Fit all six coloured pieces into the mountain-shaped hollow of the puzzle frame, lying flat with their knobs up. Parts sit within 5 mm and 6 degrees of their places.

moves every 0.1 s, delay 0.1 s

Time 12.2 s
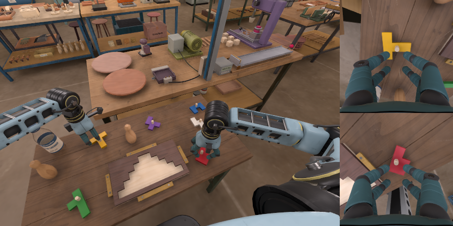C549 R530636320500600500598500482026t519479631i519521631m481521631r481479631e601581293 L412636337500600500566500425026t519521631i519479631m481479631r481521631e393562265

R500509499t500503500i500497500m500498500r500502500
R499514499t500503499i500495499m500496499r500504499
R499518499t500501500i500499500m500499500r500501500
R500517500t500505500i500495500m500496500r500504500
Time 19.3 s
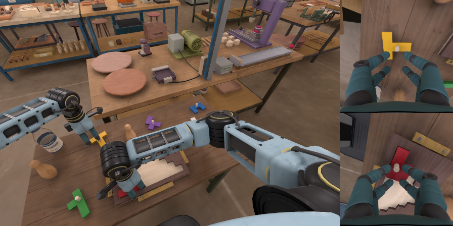C549 R462643291500600500428500569020t519482631i519519631m481516631r481484631e535589315 L413636337500600500566500425026t519521631i519479631m481479631r481521631e394562265

R501491499
R502483500t500497500i500503500m500505500r500495500
R506477501500501500500
R518477505500502500500i500503500
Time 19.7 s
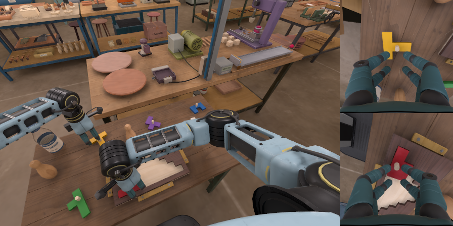C549 R463640291500600500428500569022t519481631i519519631m481519631r481481631e535587316 L413636337500600500566500425026t519521631i519479631m481479631r481521631e394562265

R537483513500505500500
R555491521500509499500e556496507
R566497528500512499500
R567500533500513499500
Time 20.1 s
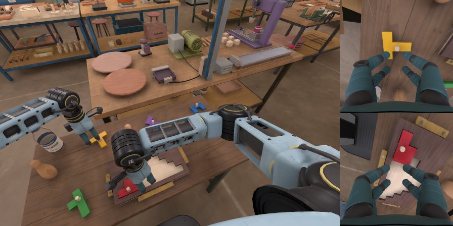C549 R477634297500600500433500575026t519479631i519521631m481521631r481479631e553586318 L413636337500600500566500425026t519521631i519479631m481479631r481521631e394562265

R562500536500513499500
R553500538500513499500
R543500540500514499500
R533500542500514499500
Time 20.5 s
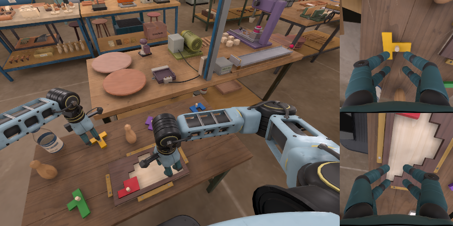C549 R498634310500600500446500584026t519479631i519521631m481521631r481479631e576580316 L412636337500600500566500425026t519521631i519479631m481479631r481521631e393562265

R523500544500513499500
R512499546501513500500
R502499547501513500500
R492499549501514500500
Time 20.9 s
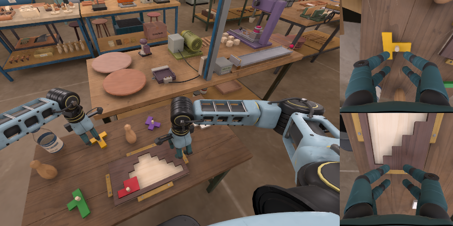C549 R505634327500600500462500592026t519479631i519521631m481522631r481479631e580576315 L412636337500600500566500425026t519521631i519479631m481479631r481521631e393562265

R483500551501514500500
R473500553501513500500
R463499555501513500500
R455499555501513500500
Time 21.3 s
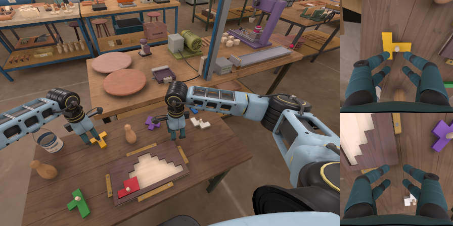C549 R499635346500600499478501598026t519479631i519521631m481522631r481479631e568577320 L412636337500600500566501425026t519521631i519479631m481479631r481521631e393562265

R450501551501512500500
R455503542502509500500
R468504527502506500500
R482504514
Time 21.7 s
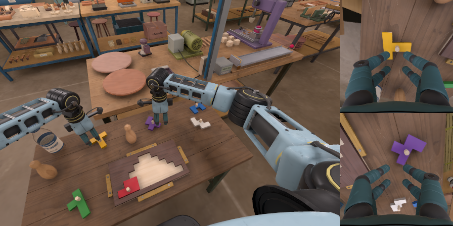C549 R483635364501600498492502600026t519479631i519521631m481522631r481479631e545575322 L413636337500600500566500425026t519521631i519479631m481479631r481521631e394562265

R492502505
hold
hold
hold
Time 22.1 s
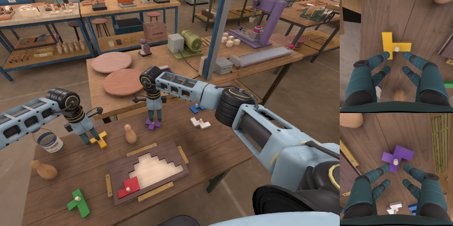C549 R480636366501600499494501600026t519479631i519521631m481522631r481479631e542575322 L413636337500600500566500425026t519521631i519479631m481479631r481521631e393562265

hold
R500505498
R500511498t500503500i500496500m500496500r500504500
R500516498t500504499i500494498m500494499r500506499
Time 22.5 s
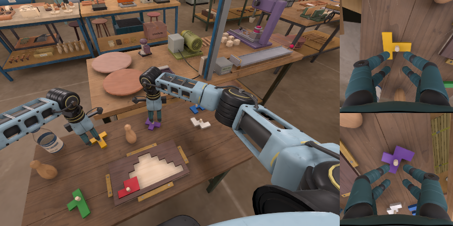C549 R480638366501600500494500600025t519480631i519521631m481521631r481479631e542576322 L413636337500600500566500425026t519521631i519479631m481479631r481521631e394562265

R501518498t500504500i500496500m500497500r500503500
R501516498t500504501i500496501m500496501r500504501
R501512499t500503501m500497501r500503501
Rt500504500i500496500m500496500r500504500
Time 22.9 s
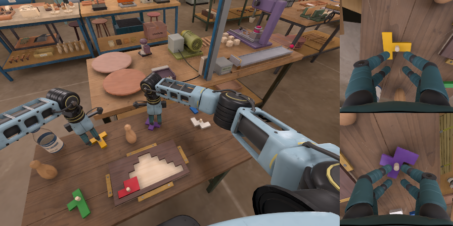C549 R480644366501600500493500600015t519485631i519516631m481516631r481484631e541578321 L413636337500600500566500425026t519521631i519479631m481479631r481521631e394562265

Rt500504500i500495500m500495500r500505500
Rt500506498i500491497m500492497r500508497
Rt500511495i500483492m500483493r500517493
Rt500516492i500475487m500477488r500523488
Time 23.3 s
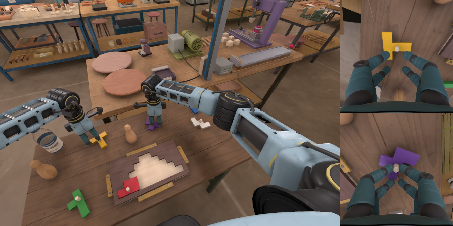C549 R480645366501600500493500600007t519488630i519512631m481507629r481493629e541578321 L413636337500600500566500425026t519521631i519479631m481479631r481521631e394562265

Rm500482490r500518490
Rt500515493i500476487m500483490r500517490
hold
hold
R501493499
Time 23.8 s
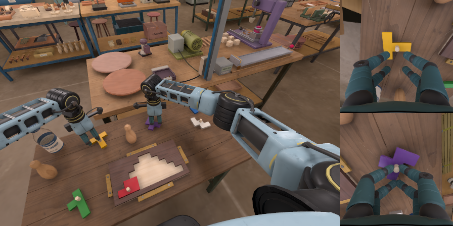C549 R480645366501600500494500600006t519489630i519511630m481505628r481495628e541578321 L413636337500600500566500425026t519521631i519479631m481479631r481521631e394562265

R501485498
R506476495501502500500
R514471490500503500500
R531474478500507500500
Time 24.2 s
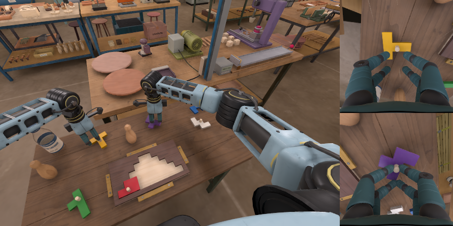C549 R482638364500600501495499600006t519489630i519511630m481505628r481495628e546576322 L413636337500600500566500425026t519521631i519479631m481479631r481521631e394562265

R546481465500511501500e561503496
R555490454499514500500e569507488
R555496449499516500500
R546499447499517499500
